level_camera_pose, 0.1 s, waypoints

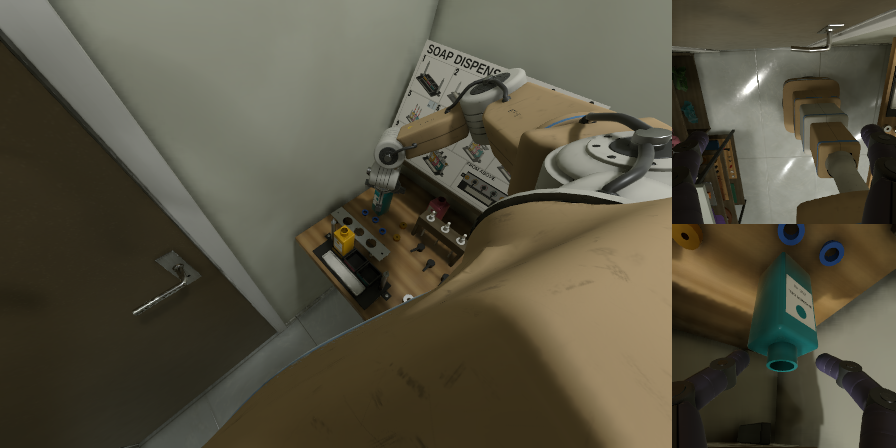R 166 610 573, 19 81 56, -94 0 33, 56, tips 0 -38 146, 0 35 146. L -419 170 70, 0 100 0, 77 0 64, 126, tips 0 75 146, 0 -74 147. Base. Head -40 55. Camera 1584, 0 82 57, 100 0 0
R541653393519581556406500533056t500500500i500500500 L395543268500600500577500564126t500500500i500500500 B500500500 E500500

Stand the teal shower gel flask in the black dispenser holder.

R541652393519581556405500532058i500502500 L395543267500600500577500564126 E501499
